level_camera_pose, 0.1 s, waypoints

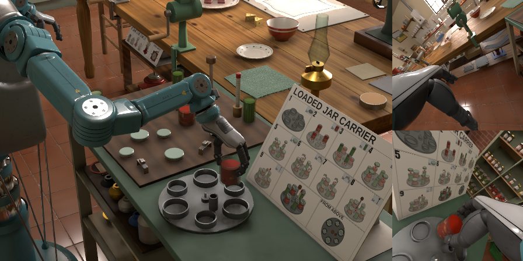R 77 911 1324, 0 100 0, 77 0 -63, 49, tips 15 14 124, 21 79 126, 4 78 126. L -548 899 2104, 0 100 0, -55 0 -83, 96, tips 15 12 123, 21 -106 124, 4 -106 125. Base. Camera 1036, -1 52 85, 100 1 0
R519728581500600500577500437049t500500500i500500500m500500500 L363725776500600500445500417096t500500500i500500500m500500500 B500500500

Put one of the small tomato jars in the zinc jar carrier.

R521730575500600500572500431034t501523495i499484497m501493499 B500499500
